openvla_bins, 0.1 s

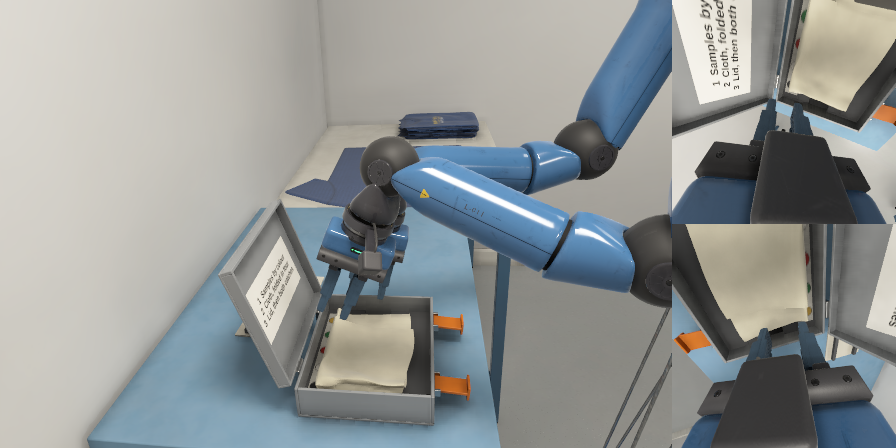R 55 110 908, -16 89 44, -97 -21 8, 40. L -1 116 749, -31 84 45, 94 35 -1, 24. Base. Camera 579, -7 -91 -41

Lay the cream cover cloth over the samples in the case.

134 132 123 127 133 117 110 123 110 120 128 126 132 64 128 128 128
